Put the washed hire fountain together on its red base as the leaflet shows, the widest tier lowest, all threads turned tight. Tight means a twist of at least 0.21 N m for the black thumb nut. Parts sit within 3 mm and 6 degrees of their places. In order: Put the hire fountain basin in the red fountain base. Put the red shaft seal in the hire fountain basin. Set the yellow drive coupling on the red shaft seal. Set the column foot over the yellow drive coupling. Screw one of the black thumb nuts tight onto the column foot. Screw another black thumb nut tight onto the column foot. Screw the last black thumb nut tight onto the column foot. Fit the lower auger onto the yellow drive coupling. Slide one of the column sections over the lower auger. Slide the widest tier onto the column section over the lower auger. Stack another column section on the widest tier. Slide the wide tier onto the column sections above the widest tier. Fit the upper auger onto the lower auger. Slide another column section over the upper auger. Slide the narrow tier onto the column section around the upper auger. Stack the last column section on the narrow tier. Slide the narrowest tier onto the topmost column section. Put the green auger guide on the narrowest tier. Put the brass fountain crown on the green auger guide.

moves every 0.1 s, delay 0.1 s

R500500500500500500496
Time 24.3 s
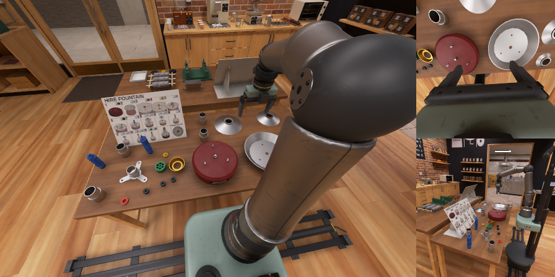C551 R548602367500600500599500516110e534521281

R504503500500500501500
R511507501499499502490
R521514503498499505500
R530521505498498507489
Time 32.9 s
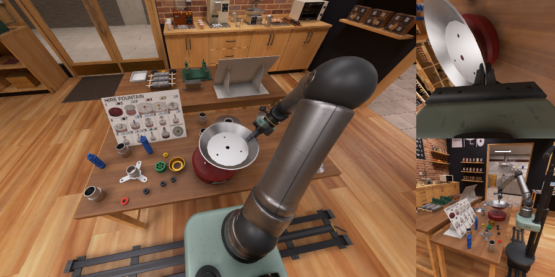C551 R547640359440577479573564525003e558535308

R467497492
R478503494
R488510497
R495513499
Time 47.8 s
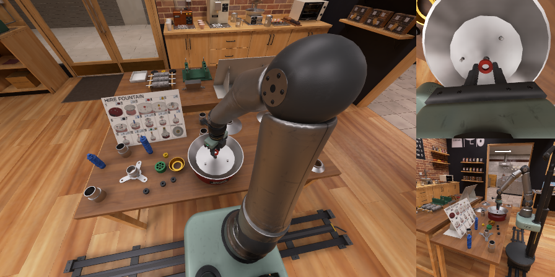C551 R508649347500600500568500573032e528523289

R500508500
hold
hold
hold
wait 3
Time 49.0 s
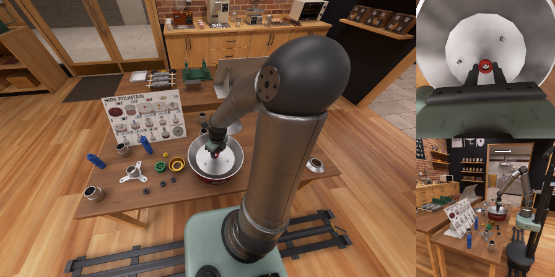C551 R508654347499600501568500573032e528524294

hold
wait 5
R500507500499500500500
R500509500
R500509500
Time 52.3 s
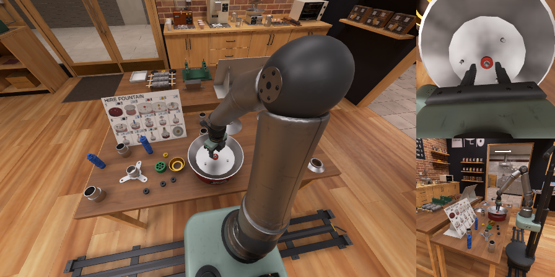C551 R506650347499600500568501573044e528524291

R456490508500500499500
R451489509
R449491509
R449496510
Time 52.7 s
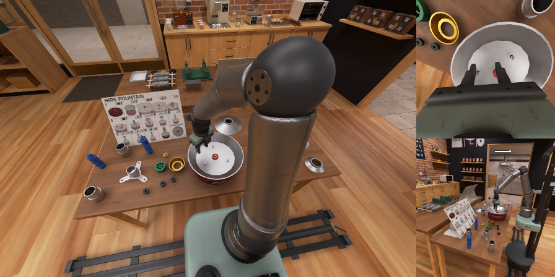C551 R488644351500600500569500573044e523525294

R448502510
R449506510
R450512509
R451516509
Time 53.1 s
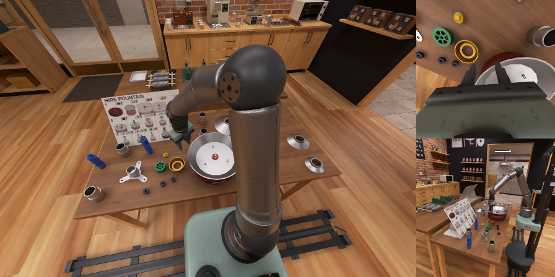C551 R466645355500600500569500573044e514530303

R452520508
R455520508
R461519507
R468519506
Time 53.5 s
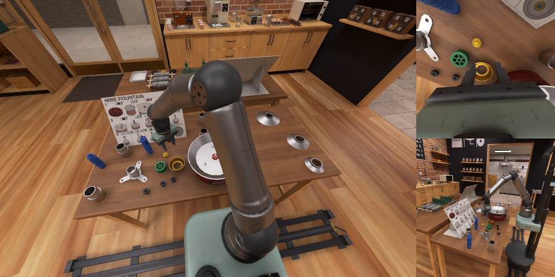C551 R445653359500600499569500573044e501540313

R481522504
R492525502
R498521501
R500515500
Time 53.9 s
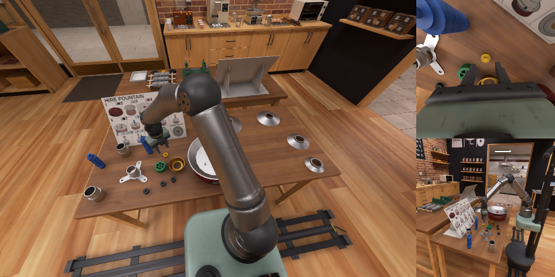C551 R436662360500600500569500573044e493548319

R500508499
hold
R500500500
hold
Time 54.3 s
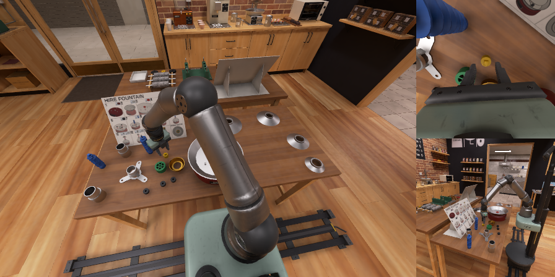C551 R435666360500600500569500573044e492549320

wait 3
R500506500500500500497
R501512500
R501518500
R501520500
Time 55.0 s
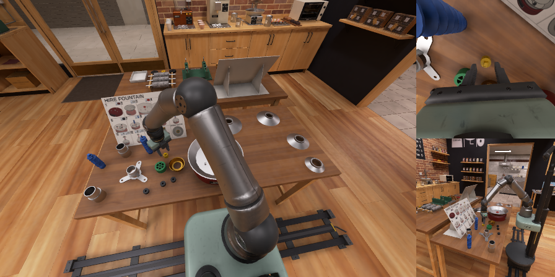C551 R436669360500600500568500573041e491551321

R500517500
R500512500
R500506500
hold
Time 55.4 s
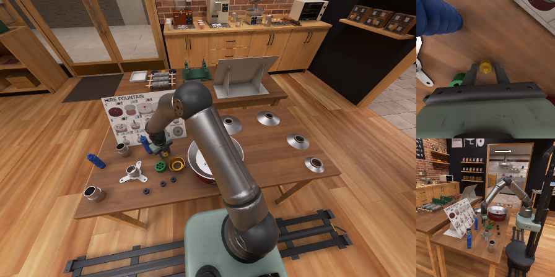C551 R436676360500600500568500573041e489554323

hold
R500500500500500500460
hold
hold
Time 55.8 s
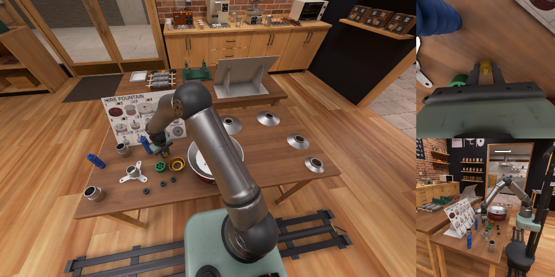C551 R436677360500600500568500573027e489554323

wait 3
R500491500
R501482500
R505474499500502500500e512485493
R512470498500505499500e516481490
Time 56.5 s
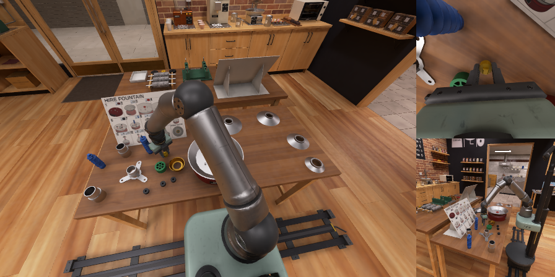C551 R436673360500600500568500573027e490552322

R523467496500506500500
R532466494500506500500
R538465493500507500500
R539464492499507499500
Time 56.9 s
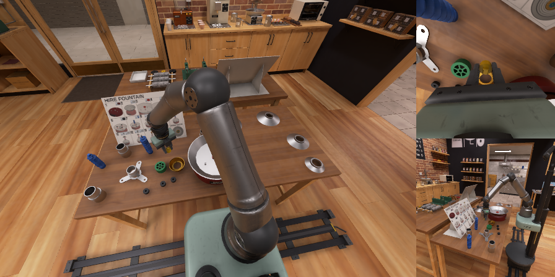C551 R445659359500600500574500567027e499542315

R540465493499507499500
R540467493500508500500
R544473492500508500500
R548480491499508499500
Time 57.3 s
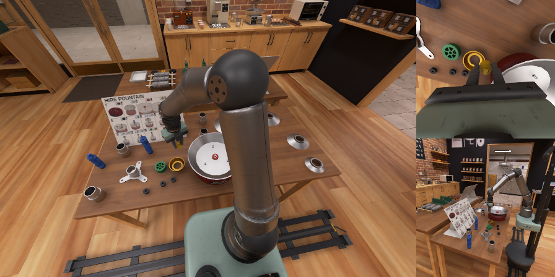C551 R463644355500600500581500558027e512530303

R550489491499508499500
R551497491500507500500
R551505491500507500500
R550511491500507500500
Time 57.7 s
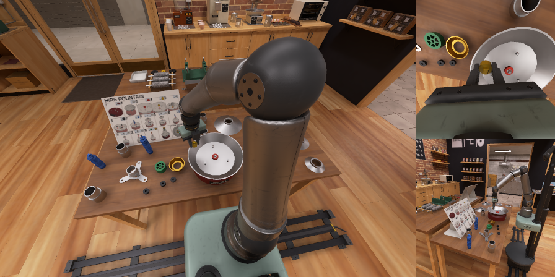C551 R484638351500600500588500548027e522524291

R544512492500506499500
R537511493500506499500
R526513496500505500500
R516516498500504500500
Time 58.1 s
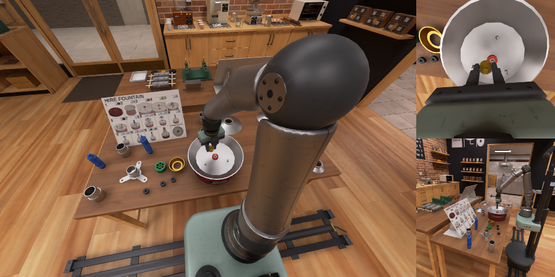C551 R504643348500600500592500539027e527522286

R507517499
R501514499
R499507500
hold
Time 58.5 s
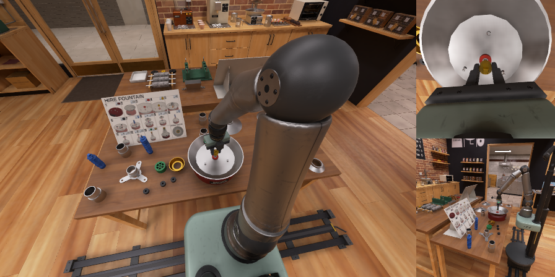C551 R508650347500600500593500536027e527523290

R500500500
hold
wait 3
R500504500
R500508500
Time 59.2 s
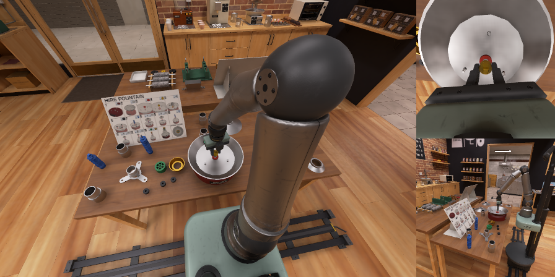C551 R508650347500600500593500536027e527523290

R500509500
R500509500
R500509500
R500508500
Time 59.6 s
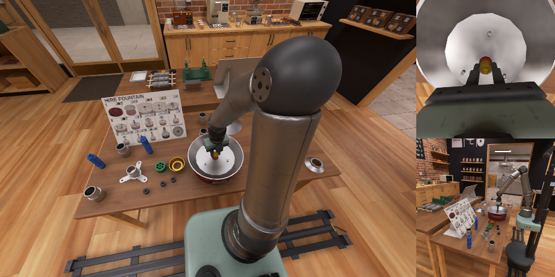C551 R508654347500600500593500536027e526524294

hold
hold
hold
R500501500500500500513
hold
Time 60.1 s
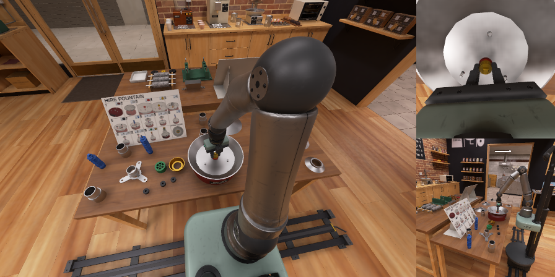C551 R508656347500600500593500536027e526525295

hold
hold
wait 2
R500491500
R500481500
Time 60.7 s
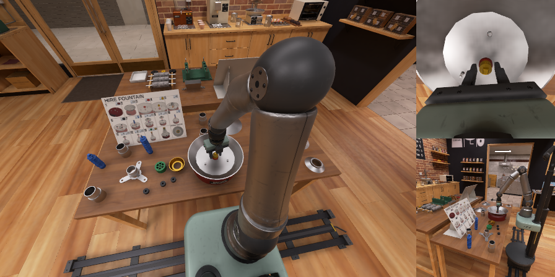C551 R508656347500600500593500536040e526525295

R498475500500499500500
R494475499500498500503
R482483497500497500500
R468493495500496500500
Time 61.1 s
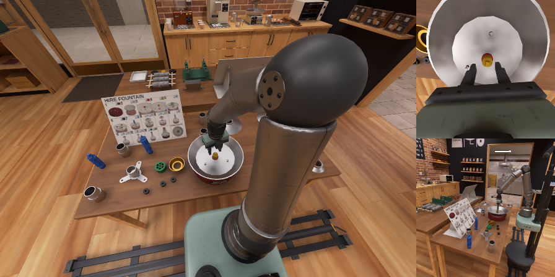C551 R506645347500600501593500538043e527523287

R456498494499495500500
R449499492499495500504
R446500492500495500500
R446500492500494500500
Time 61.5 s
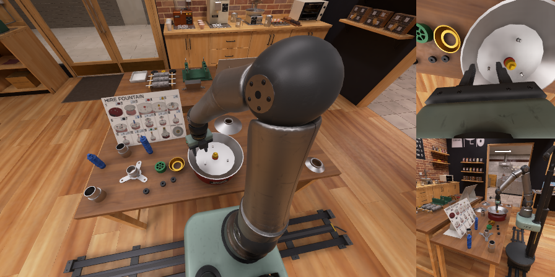C551 R486644344500600500590500544047e523523288

R446499492500494500500
R445499492500494501505
R446499492500495501500
R446500492500495500500
